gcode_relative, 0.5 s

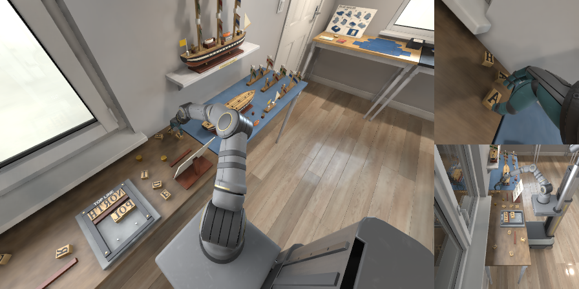R 583 -237 56, 0 0 -100, 100 0 0, 46, tips 13 10 104, 18 69 106, 4 69 105. Base. Head -48 50. Camera -9 100 697, 43 -48 -76, -75 -67 0

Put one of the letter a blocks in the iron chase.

G91 G1 X12.5 Y5.3 Z10.7 A0.4 B0.4 C-13.1 S75.5
M100 (thumb) -0.2 -16.5 0.0
M100 (index) 0.1 16.8 0.1
M100 (middle) 0.0 16.8 0.0
